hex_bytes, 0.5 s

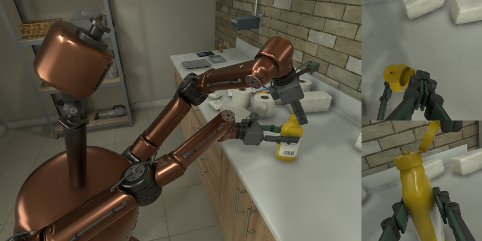R 382 536 710, 99 16 1, 1 0 -100, 45. L 374 423 644, 51 85 11, -13 20 -97, 0. Camera 651, -3 53 85, 100 6 0

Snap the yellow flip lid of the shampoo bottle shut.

7FF7FC7FA800800800BCE83363B7E16D8683778FF5
